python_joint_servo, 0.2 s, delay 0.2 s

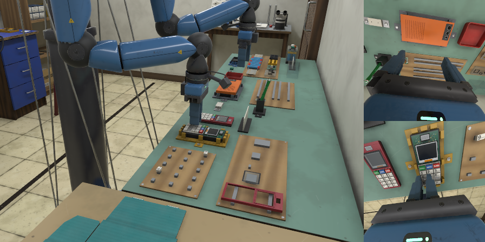R joints -32 -6 103 0 -97 -151, 348 -47 45, 0 0 -100, 5 -100 0, 14. L joints 27 4 109 0 -112 -27, 407 383 137, 0 0 -100, 0 100 0, 94. Torso joints 775. Base. Camera 608 -871 440, -31 85 -42, 93 35 2
right.servo_j([-0.560, -0.110, 1.793, 0.001, -1.686, -2.633])
right.gripper.move(0.014)
left.servo_j([0.472, 0.062, 1.895, -0.001, -1.957, -0.473])
left.gripper.move(0.094)
torso.move(0.775)
base.move(0.000, 0.000, 0.000)

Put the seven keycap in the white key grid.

right.servo_j([-0.560, -0.109, 1.774, 0.001, -1.667, -2.632])
right.gripper.move(0.010)
